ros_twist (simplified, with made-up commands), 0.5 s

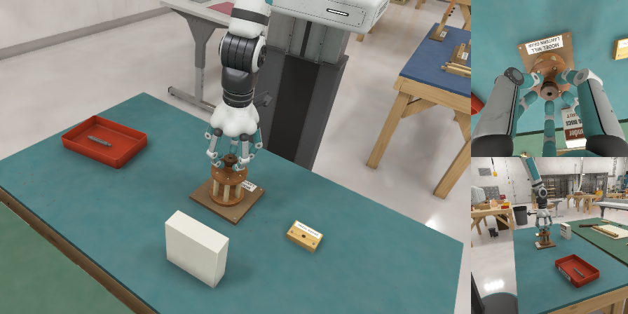R 519 58 131, 0 0 -100, 95 32 0, 43, tips 0 -29 146, 28 -9 146, 17 24 146, -17 24 146, -28 -9 147. Camera 1054 316 617, -70 -33 -63, -49 87 10

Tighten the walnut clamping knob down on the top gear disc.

twist: {linear: {x: 0.000, y: -0.001, z: 0.000}, angular: {x: 0.00, y: 0.00, z: 1.98}}
gripper: {position: 0.043}
thumb: {thumb_x: 0.000, thumb_y: 0.000, thumb_z: 0.000}
index: {index_x: 0.000, index_y: 0.000, index_z: 0.000}
middle: {middle_x: 0.000, middle_y: 0.000, middle_z: 0.000}
ring: {ring_x: 0.000, ring_y: 0.000, ring_z: 0.000}
little: {little_x: 0.000, little_y: 0.000, little_z: 0.000}
